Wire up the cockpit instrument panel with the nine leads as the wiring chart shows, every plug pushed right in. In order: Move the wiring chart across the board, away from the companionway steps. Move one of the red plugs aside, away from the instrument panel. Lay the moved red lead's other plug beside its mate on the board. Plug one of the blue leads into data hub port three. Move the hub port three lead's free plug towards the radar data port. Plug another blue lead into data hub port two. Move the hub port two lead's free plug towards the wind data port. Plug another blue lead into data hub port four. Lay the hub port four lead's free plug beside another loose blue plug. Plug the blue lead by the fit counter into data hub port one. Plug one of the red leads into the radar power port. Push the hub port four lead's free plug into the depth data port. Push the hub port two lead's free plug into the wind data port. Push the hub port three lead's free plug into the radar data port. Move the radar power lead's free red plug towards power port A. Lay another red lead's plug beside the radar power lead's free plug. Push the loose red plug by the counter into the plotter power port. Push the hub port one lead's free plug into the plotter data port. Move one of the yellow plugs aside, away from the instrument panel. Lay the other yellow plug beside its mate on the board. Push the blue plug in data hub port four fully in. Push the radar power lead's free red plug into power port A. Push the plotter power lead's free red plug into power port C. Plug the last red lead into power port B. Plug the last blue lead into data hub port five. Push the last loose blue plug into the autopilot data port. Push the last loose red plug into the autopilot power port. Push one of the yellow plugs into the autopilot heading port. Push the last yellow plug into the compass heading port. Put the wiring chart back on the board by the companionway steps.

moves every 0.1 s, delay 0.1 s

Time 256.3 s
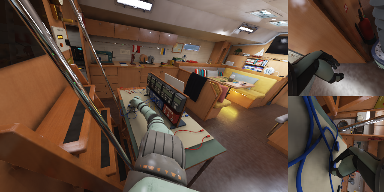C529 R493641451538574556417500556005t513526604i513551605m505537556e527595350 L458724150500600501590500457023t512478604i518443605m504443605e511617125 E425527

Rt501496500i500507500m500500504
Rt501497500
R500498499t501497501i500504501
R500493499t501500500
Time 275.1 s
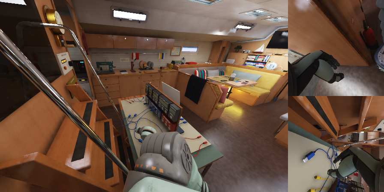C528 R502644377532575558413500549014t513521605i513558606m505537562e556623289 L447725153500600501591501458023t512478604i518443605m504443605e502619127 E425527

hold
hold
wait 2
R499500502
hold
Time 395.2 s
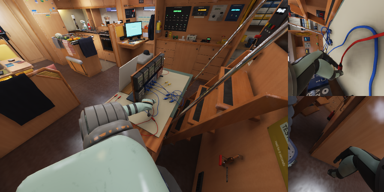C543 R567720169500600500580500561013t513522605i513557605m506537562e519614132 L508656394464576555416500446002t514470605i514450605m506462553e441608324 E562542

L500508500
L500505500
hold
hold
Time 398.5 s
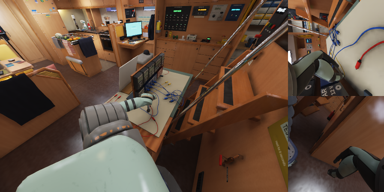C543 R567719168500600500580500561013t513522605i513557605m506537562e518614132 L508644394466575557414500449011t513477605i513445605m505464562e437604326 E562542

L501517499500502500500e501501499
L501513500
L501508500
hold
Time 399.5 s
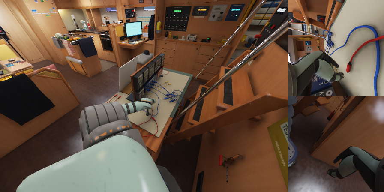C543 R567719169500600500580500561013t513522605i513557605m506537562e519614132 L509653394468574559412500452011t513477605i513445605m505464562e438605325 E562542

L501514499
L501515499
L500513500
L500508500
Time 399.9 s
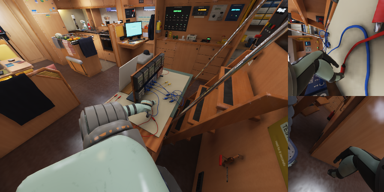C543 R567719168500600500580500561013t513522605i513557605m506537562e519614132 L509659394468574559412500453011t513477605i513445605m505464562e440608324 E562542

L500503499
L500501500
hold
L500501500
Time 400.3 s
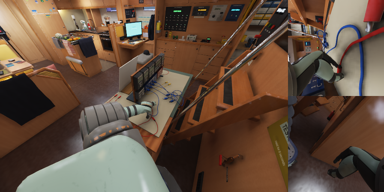C543 R567720169500600500580500561013t513522605i513557605m506537562e519614132 L509661394468574559412500453011t512477605i512444605m505464562e441608324 E562542

Lt501497500i500503500
Lt501494500i501505500
Li501506500
Lt501494500i501507500
Lt501494500i501508500
Lt500494500i501509499
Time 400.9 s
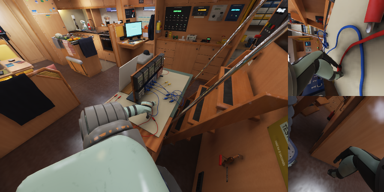C543 R567720169500600500580500561013t513522605i513557605m506537562e518614132 L509661394469574560412501453005t512472605i512446607m505464562e441608324 E562542

Lt501494499i502511498
Lt501496498i502510497
Lt501493497i502514496m500500499
Lt501489496i503518494m501500497
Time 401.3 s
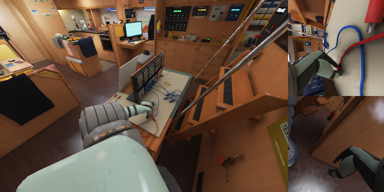C543 R567720169500600500580500561013t513522605i513557605m506537562e518614132 L509661394469574560412501453001t512470605i513448607m505464562e440608324 E562542

Li503517494
Li503517494m500500497
Lm500500497
hold
hold
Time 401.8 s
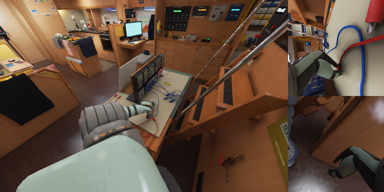C543 R567720169500600500580500561013t513522605i513557605m506537562e518614132 L509661394469574560412501453000t512469604i513448607m505463558e440608324 E562542

L498498500t501489496i503518494m500500497
L498494500
L499484500t501490497i502516495
L501476500t501493498i502511497m500499498
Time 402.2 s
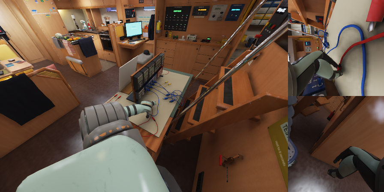C543 R567719168500600500580500561013t513522605i513557605m506537562e519614132 L509659394469574559412500453001t512470605i513450606m506463555e440608324 E562542

L503470501500498500500t501493498i501509497m500499499
L505468503500495500500t501492498m500499500
L509473506500489500500m500500501
L512480509500483500500t501490497
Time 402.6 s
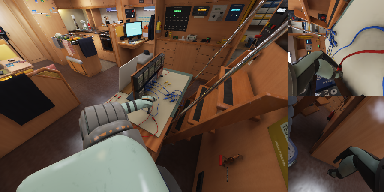C543 R567719169500600500580500561013t513522605i513557605m506537562e519614132 L510648395467574558414500450002t512471605i513451606m506462554e439606326 E562542

L515485512500478501500t502488497i502510497e544519504
L517488513500476501500t502487496i502512496m500500499
L514491513500478500500t502486496i502513496
L507495512501482500500t502485495i502515495
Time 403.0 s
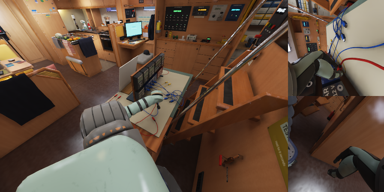C543 R567719168500600500580500561013t513522605i513557605m506537562e518614132 L516641400449575543436500423002t512471605i513451606m506462554e456613327 E562542

L496501512501489501500m500500499
L487505512500495501500t502486495
L481507512t502490496i502511496
L479507511501501500500t501493498i501508498
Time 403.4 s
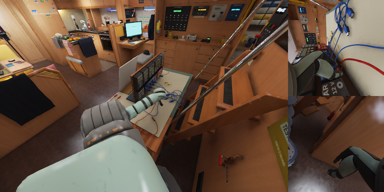C543 R567720169500600500580500561013t513522605i513557605m506537562e518614132 L512643405443574535447500415002t512471605i513451606m506462553e465614328 E562542

L482504509m500500501
L486501507t501491498
L491500505m500500502
L495499503
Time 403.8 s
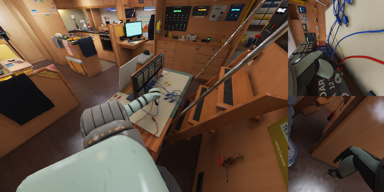C543 R567719168500600500580500561013t513522605i513557605m506537562e519614132 L505645409443574536446500416002t513471605i513450607m506462554e459612329 E562542

hold
L499498500
hold
hold
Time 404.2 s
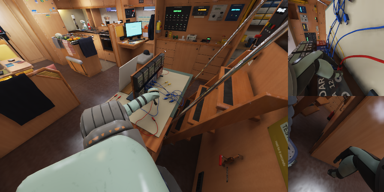C543 R567719168500600500580500561013t513522605i513557605m506537562e518614132 L504645410443574536446500416002t513471605i513450607m506462555e458612329 E562542

hold
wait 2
L499499501499499499500t501490497i501510497
L497499503499497498500t501489496i502511496m500500499
L495498505499496498500
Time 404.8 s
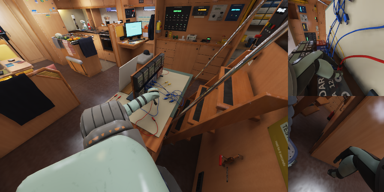C543 R567720168500600500580500561013t513522605i513557605m506537562e518614132 L504645410444575535447500415002t513471605i513450607m506462555e458612330 E562542

L494497505499496498500m500500498
L494498504499497499500
L495498503
L496498502
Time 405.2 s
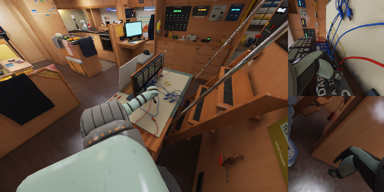C543 R567719168500600500580500561013t513522605i513557605m506537562e518614132 L502645412444577531451500413002t513471605i513450606m506462554e459612330 E562542

L497498501
Lt501488496i502511496
L499499501t501487496i502513496
Lt501485495i502515495
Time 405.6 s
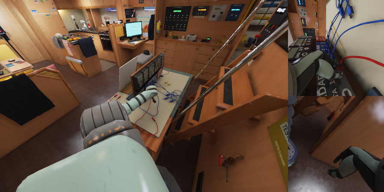C543 R567720169500600500580500561013t513522605i513557605m506537562e518614132 L500645413444577531452500412002t513471605i513450606m506462553e458611331 E562542

Lt501483494i502517494
Lt501482493i503519493
Lt502480492i504520492
Lt502478491i504522490
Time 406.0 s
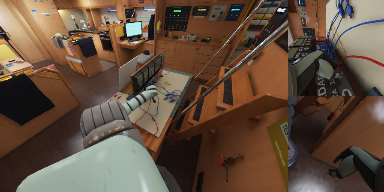C543 R567720169500600500580500561013t513522605i513557605m506537562e518614132 L500645413444577531452500412001t514470605i513451606m506462553e458611331 E562542

L499499499t502477490i505523489
hold
L499499499
L499499499
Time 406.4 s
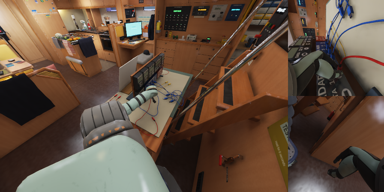C543 R567720168500600500580500561013t513522605i513557605m506537562e518614132 L500645412444577531452500412001t513470605i513451606m506462553e458611330 E562542

L498499499
L496499500
L495499501
L495499501
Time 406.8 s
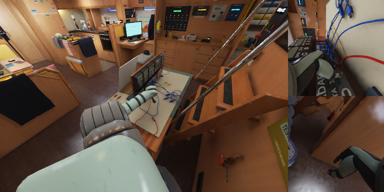C543 R567720168500600500580500561013t513522605i513557605m506537562e518614132 L500645412444577531452500413001t513470604i513451606m506462553e457611330 E562542

hold
hold
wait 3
L496500501t502473487i505528486
Lt502472486i506529485
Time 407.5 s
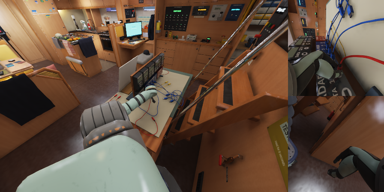C543 R567720169500600500580500561013t513522605i513557605m506537562e518614132 L499645413444577531451500413001t513470604i513451606m506462553e457611330 E562542

L494500502
L492500502e494496502
L491500503
L490500503500499500500
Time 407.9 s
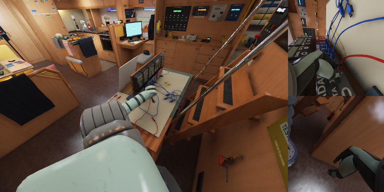C543 R567720169500600500580500561013t513522605i513557605m506537562e518614132 L499645413444577531451500413000t514469604i514451606m506462553e456610331 E562542

L490500503
L492500503
L495500501
L497500500
